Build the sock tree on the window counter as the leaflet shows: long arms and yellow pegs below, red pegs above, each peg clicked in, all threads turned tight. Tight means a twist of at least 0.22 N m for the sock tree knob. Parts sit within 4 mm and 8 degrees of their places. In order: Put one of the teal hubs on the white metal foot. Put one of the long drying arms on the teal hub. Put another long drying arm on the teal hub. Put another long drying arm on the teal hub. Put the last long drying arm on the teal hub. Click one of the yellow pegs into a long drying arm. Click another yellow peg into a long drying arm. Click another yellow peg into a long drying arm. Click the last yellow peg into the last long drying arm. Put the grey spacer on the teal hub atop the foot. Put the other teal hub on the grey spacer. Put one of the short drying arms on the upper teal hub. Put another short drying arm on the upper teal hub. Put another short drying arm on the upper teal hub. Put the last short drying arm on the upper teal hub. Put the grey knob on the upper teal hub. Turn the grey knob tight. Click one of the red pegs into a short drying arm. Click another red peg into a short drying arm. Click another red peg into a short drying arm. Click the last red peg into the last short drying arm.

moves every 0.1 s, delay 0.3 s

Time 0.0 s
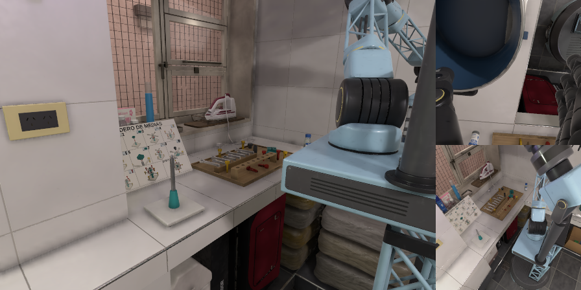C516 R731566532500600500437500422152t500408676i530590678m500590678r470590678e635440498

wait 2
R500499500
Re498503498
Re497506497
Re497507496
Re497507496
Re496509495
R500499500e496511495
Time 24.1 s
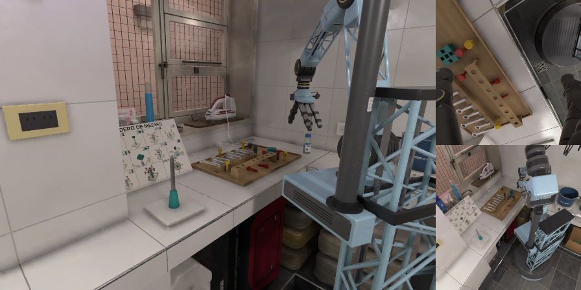C516 R612566574500600500524500403152t500407676i530623658m500590678r470623658e616440473

R492509534500485499500t500510499m500490499
R489512544500479499500t500509499m500489499
R486515552500475499500t500507500m500489500
R486519556500474500500t500506500m500489500
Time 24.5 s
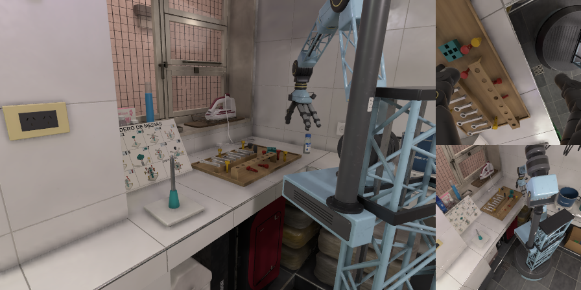C516 R610567581500600500536500407138t500418676i530625657m500579679r470625657e613441478

R486522557500474500500t500506500m500489500
R487524556501474500500t500507500m500489500
R487527555501475500500t500508500m500489500
R487529553501475500500t500508499m500489500
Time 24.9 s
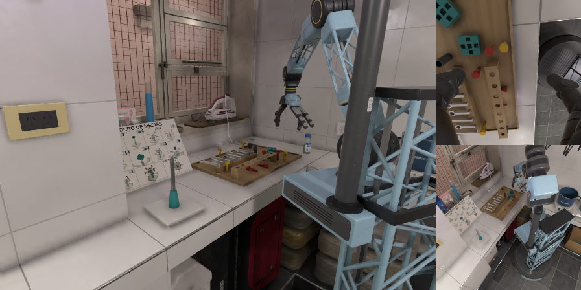C516 R604574603502600499567498426116t500426676i530625657m500566678r470625657e605450498

R487531552501476500500t500509500m500488500
R487532551501477500500t500509500m500495500
R489531546501479500500t500509500m500495500
R491529537501483500500t500509500
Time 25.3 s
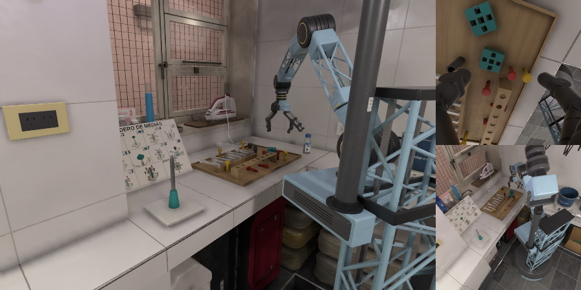C516 R599586626503600498590497456095t500435676i530625657m500553678r470625657e601464521

R493525525501488500500t500509500
R497519513501494500500t500503500m500499500
R499513504t500503500i500498502m500491499r500498502
R500506500t500500499i500500501m500499500r500500501
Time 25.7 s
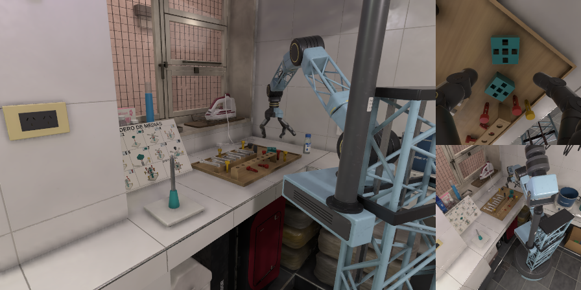C516 R595599644504600498599496483080t500444676i530625657m500547678r470625657e600480539

Rt500504500m500501500
Rt500505500
hold
R500501500
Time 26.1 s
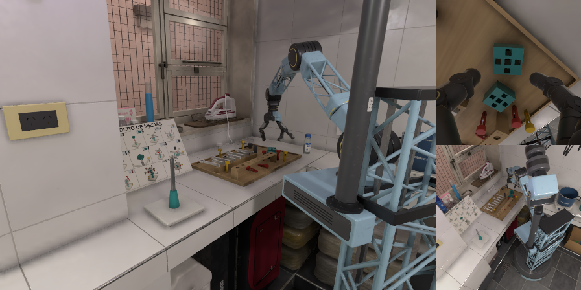C516 R594604646503600499599496487072t500447676i530625657m500543678r470625657e599485543

R500506500i500501499r500501499e504501502
R501513500
R502522500501500500500
R501528500i500502498r500502498
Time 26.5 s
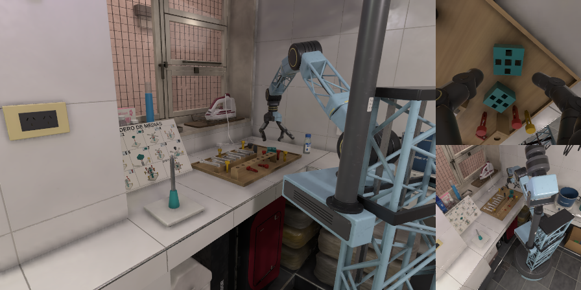C516 R594605646503600499599496486071t500452676i530624658m500546678r470624658e599485542

R501525500
R501519500t500503500i500502498m500497500r500502498
R501514499t500506500m500494500
R500509499t500509500i500502498m500491500r500502498
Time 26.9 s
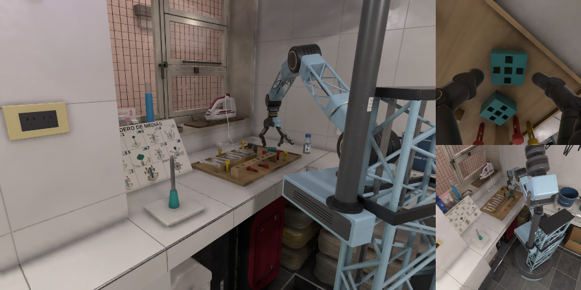C516 R594614646504600500599497486071t500452676i530623659m500546678r470623659e600488545

R500504500t500503500m500499500
Rt500507499i500501499m500490499r500501499
Rt500502500i500503498m500498500r500503498
Rt500505500m500495500
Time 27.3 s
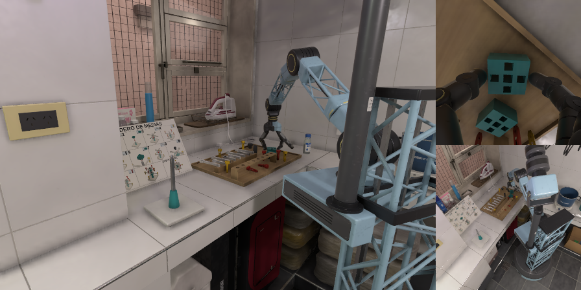C516 R595620646503600500599497486059t500457676i530622659m500540678r470622659e599491547

Rt500506499i500502498m500492499r500502498
R500498500t500513497i500495504m500481495r500495504
R500494500t500520495i500493506m500470491r500493506
R500487500i500492506r500492506
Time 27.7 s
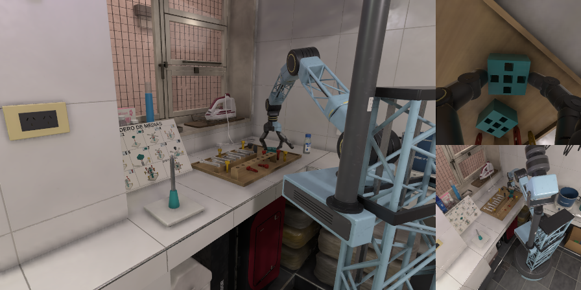C516 R595620646503600500599497486055t500459676i530623658m500538678r470623658e599491547

R500479500t500521495i500492506m500470491r500492506
R500473500i500492506r500492506
R500469499i500492505r500492505
R500471499t500520495i500492505r500492505
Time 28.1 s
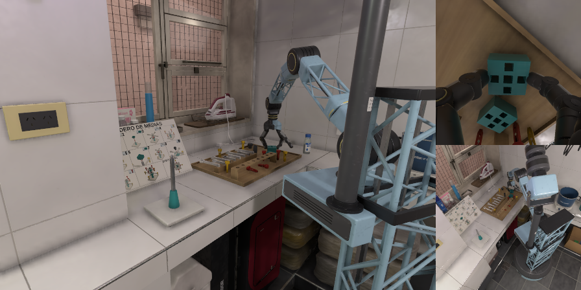C516 R595616646503600500599497486052t500461676i530616664m500536678r470616664e600490546

R500479500i500492505r500492505
R500488501i500492505r500492505
Ri500492505r500492505
hold
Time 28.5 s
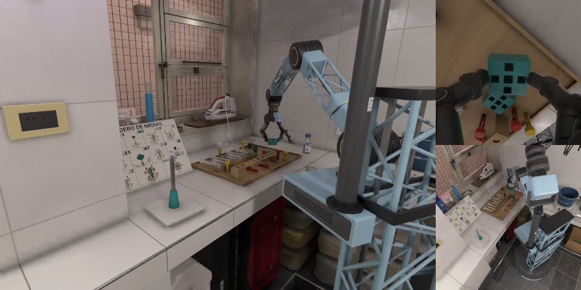C516 R595604646503600501599497486052t500461676i530607670m500536678r470607670e600484542

hold
R499494498
R497488493
R488484481500498501500
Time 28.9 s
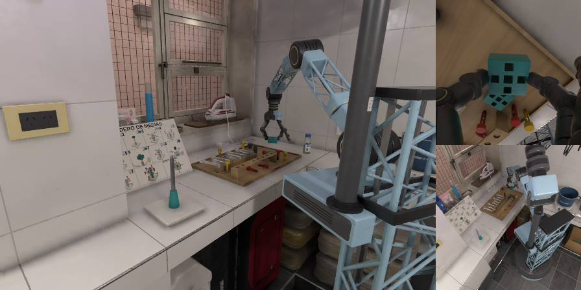C516 R595602646503600500599497486052t500461676i530599675m500536678r470599675e600484542

R479485469500496501500
R472484458500494500500
R468483451500493499500
R466482448500493500500
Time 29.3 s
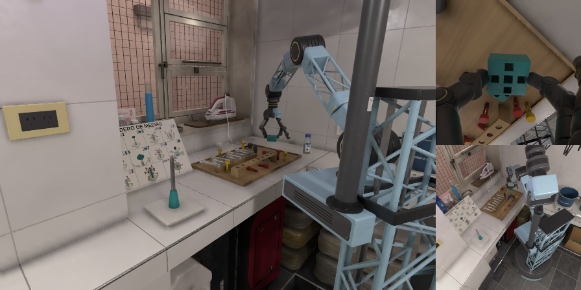C516 R591597641502600500599498488052t500461676i530598675m500536678r470598675e600480538

R466482448499493500500
R467482448499493500500e499474463
R465482448499492500500
R465482448499492500500
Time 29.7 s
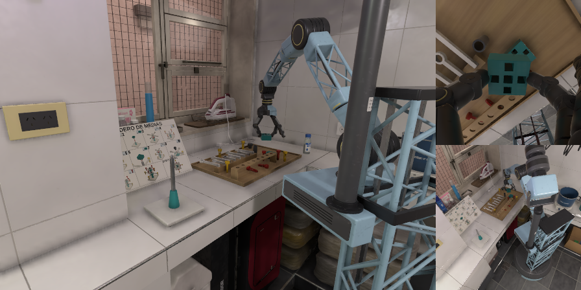C516 R577590620502600502600498498052t500461676i530598675m500536678r470598675e596466522

R466482448499493500500
R466483449499493500500
R466483449499493500500
R466484448499493500500
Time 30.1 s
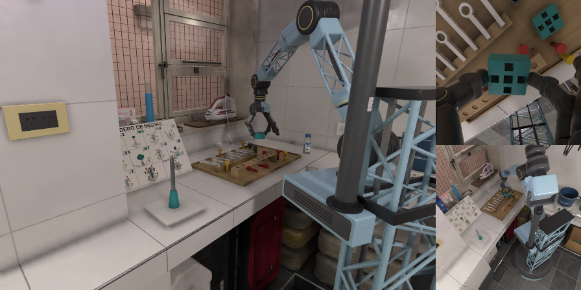C516 R563583598502600502599497510052t500461676i530598675m500536678r470598675e596455505

R465484448499493500500
R465485448499493500500
R466486448499492500500
R466487448499492500500
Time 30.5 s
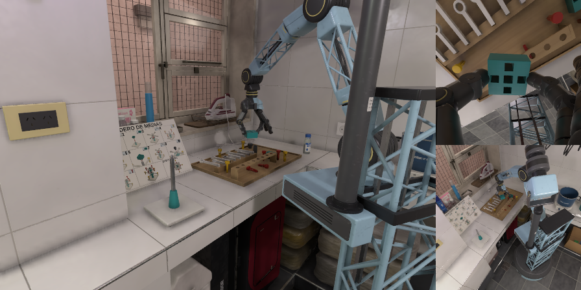C516 R548576575502600502598497520052t500461676i530598675m500536678r470598675e596448490

R466486448499493500500
R465487448499493500500
R465488448499493500500
R465489447499492500500
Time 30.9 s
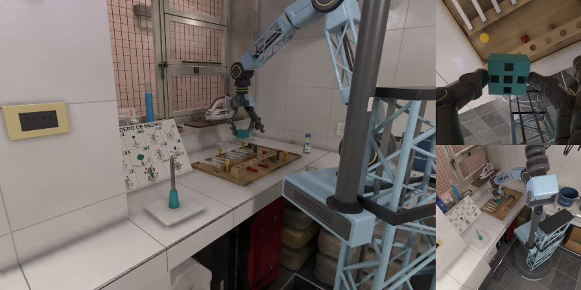C516 R533570553502600503595497531052t500461676i530598675m500536678r470598675e598443477

R465490447499492500500
R465490448499493500500
R465490448499493500500
R466491447500492500500
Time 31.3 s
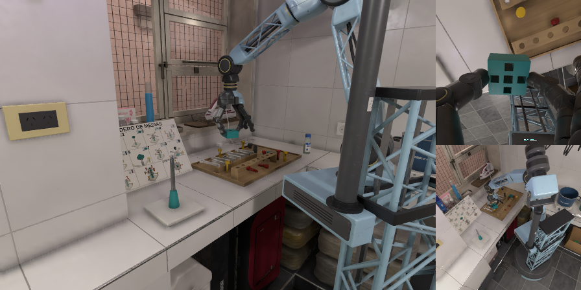C516 R518565530502600503591497541052t500461676i530598675m500536678r470598675e599441469

R465492447500492500500
R465492447499493500500
R465492447499493500500
R465492447499493501500
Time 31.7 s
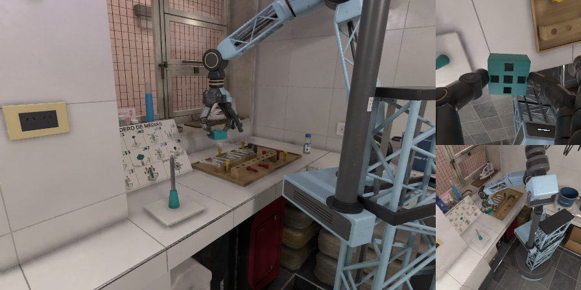C516 R503561507503600503586496551052t500461676i530598675m500536678r470598675e597441464

R465493447499492501500
R465492448500492500500
R466493448500493500500
R469496453499494501500
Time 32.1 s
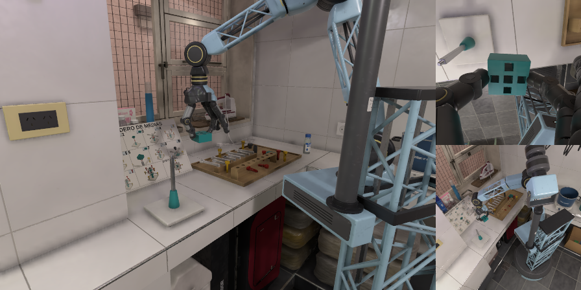C516 R488557485502600503580496560052t500461676i530598675m500536678r470598675e591442461

R476501462499495501500
R485507478499496500500
R494512491
R499508499500500501500
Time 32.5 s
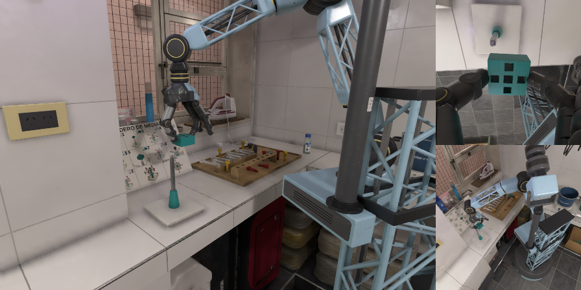C516 R474555464502600503573496568052t500461676i530598675m500536678r470598675e582445459

hold
hold
hold
hold
